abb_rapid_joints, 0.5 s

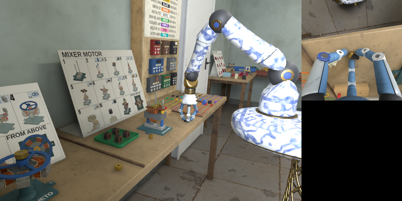R joints -17 47 -33 113 46 34 -98, 478 -73 15, 0 0 -100, 63 78 0, 27, tips 0 -21 147, 18 10 146, -18 11 147. Torso joints 554. Base. Camera 94 1051 412, 47 -85 -25, -87 -49 3
MoveAbsJ [-16.8,47.1,-33.0,112.8,45.9,33.6,-98.5], vmax, fine, tool0;
g_MoveTo 26.5;
Set_thumb [0.0,-21.4,146.7];
Set_index [18.2,10.5,146.3];
Set_middle [-18.4,10.8,146.8];
Set_torso [554.5];
Set_base [0.0,0.0,0.0];

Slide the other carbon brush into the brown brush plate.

g_MoveTo 10.6;
Set_thumb [0.0,-12.3,146.7];
Set_index [11.5,7.1,146.4];
Set_middle [-9.9,5.7,147.0];
Set_base [-0.1,0.1,0.0];
